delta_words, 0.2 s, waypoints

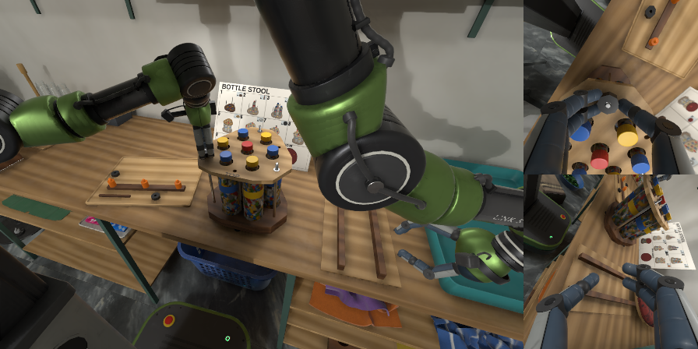R 302 426 290, -62 54 58, -3 -75 66, 32, tips 0 -25 145, 12 24 147, -12 24 147. L -152 366 542, 0 100 -1, -28 1 96, 21, tips 0 18 144, 12 -20 146, -12 -20 145. Base. Camera 604, 0 64 77, 100 0 0

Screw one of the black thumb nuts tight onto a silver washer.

R right 0 tipaway 0 close 1t500500500i500500500m500500500 L away 1 cw 31 close 16t500472484i500525489m500522491 B500500500
